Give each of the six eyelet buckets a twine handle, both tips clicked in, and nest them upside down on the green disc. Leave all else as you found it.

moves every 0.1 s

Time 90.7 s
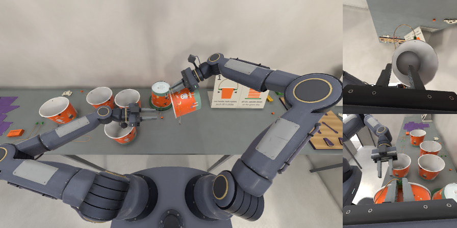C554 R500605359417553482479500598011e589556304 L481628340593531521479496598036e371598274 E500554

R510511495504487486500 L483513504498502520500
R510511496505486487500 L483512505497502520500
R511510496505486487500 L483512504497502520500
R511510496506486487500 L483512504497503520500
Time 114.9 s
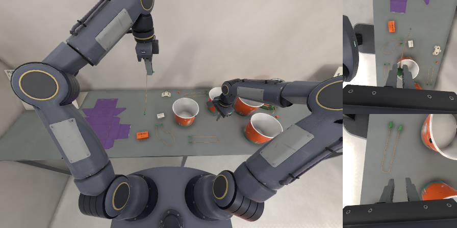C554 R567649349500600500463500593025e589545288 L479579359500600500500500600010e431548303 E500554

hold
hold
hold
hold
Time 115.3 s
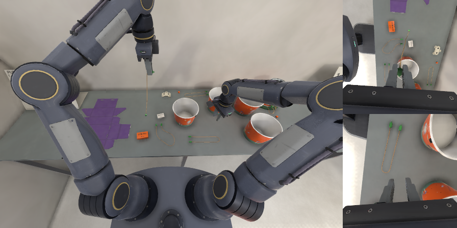C554 R567649349500600500463500593025e589545288 L479579359500600500500500600010e431548303 E500554

hold
hold
hold
hold
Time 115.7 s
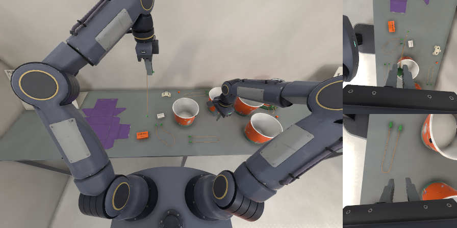C554 R567649349500600500463500593025e589545288 L479579359500600500500500600010e431548303 E500554

hold
hold
hold
hold
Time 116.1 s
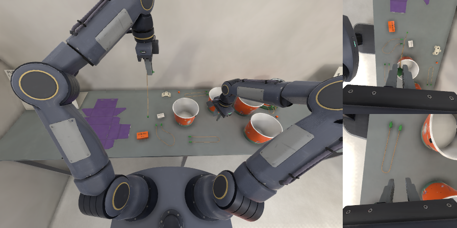C554 R567649349500600500463500593025e589545288 L479579359500600500500500600010e431548303 E500554

hold
hold
hold
R498499499501492500500 L488501509
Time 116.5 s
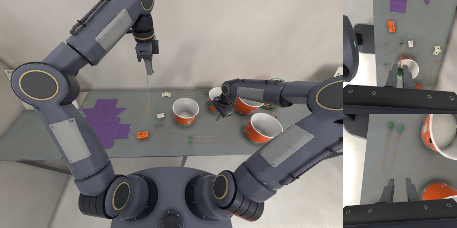C554 R567649349500600500463500593025e589545288 L479579359500600500500500600010e431548303 E500554

R497499499501484500500 L477502518
R496499499500480500500 L470504523
R496500499500480500500 L471504523
R496500499500480500500 L473506522
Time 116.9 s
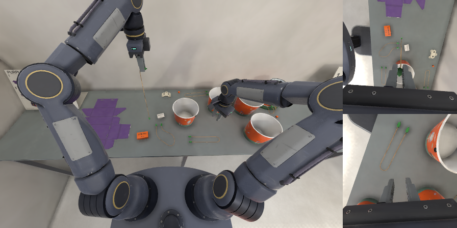C554 R566649349500600500441500581025e589546288 L469580367500600499500501600010e430551306 E500554

R496499499500480500500 L476508519
R496499499500480500500 L483514512
R496499499500480500500 L491519507
R497499499500480500500 L497523505e491508505
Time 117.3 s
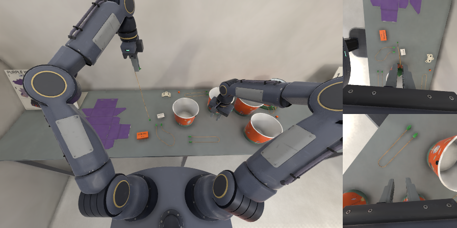C554 R564649349500600500421500561025e590546289 L462586374500600500500500600010e427553308 E500554

R497499499500480500500 L499526509e493511509
R496499499500480500500 L500529520
R496500499500480500500 L500528529
R497500499500480500500 L497529531
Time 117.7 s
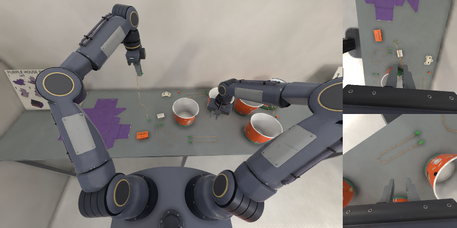C554 R563649349500600500408500539025e591547289 L462596380500600499500501600010e428559314 E500554

R497500499500480500500 L492530528
R496499499500480500500e506505503 L483532522
R495499499500480500500 L474536516
R496499499500480500500 L466539509
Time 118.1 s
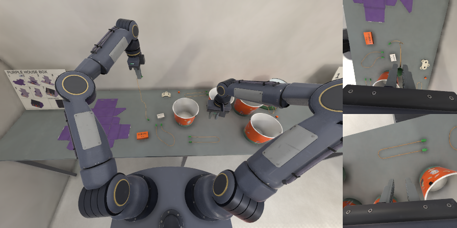C554 R562649349500600500400500507025e593549290 L455611392500600499500501600010e427567320 E500554

R496499499500480500500 L462540504
R496499498500480500500 L460539499e470514495
R496499499500480500500 L459539496
R497499499500480500500 L459538494
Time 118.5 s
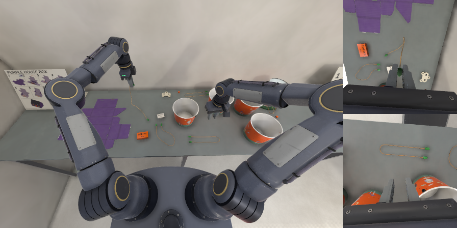C554 R560649349500600500402500478025e594550290 L439628392500600500499500600010e415572317 E500554

R497499499500480500500 L459537494
R497500499500480500500 L458537493
R496500499500480500500 L457539492
R496500499501480500500 L457539492
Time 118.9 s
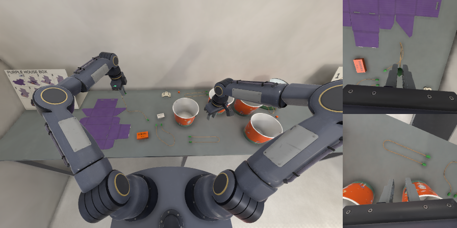C554 R559649349500600499412500452025e595551291 L422644390500600500499500600010e405576314 E500554

R496499499501480500500 L461536493e480518494
R497499499500480500500 L475522495e487514497
R497499499500480500500
R498500499500480500500e506507504
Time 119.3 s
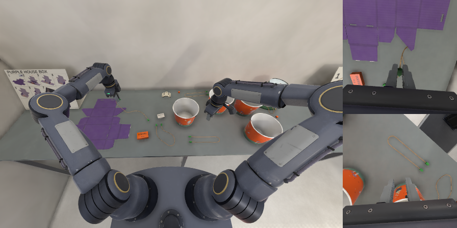C554 R558649349500600500430500429025e596552292 L412654388501600500500500600010e399581312 E500554

R497500498500480500500
R497500499500480500500
R497499499500480500500
R497499499500479500500
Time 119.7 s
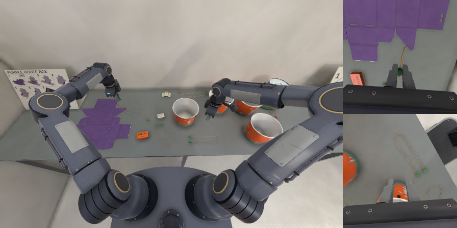C554 R556649349500600500453500412025e598554293 L412654388500600500500500600010e399581312 E500554

R497499499500480500500 L500499499
R496500499500480500500
R496500499500480500500
R497500499500480500500
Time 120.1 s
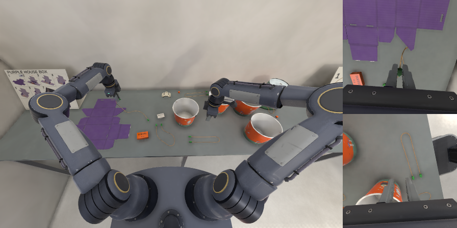C554 R555649349500600500480500402025e599556294 L412654388500600500499500600010e399581312 E500554

R497499499500480500500
R497499499500480500500e505507504
R497499499500480500500
R497500499500480500500
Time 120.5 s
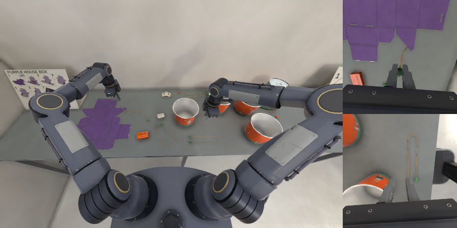C554 R553649349500600499509499400025e600558295 L412654388500600500499500600010e399581312 E500554

R497499499500480500500
R497499499500480500500
R497499499500480500500
R496500499500480501500
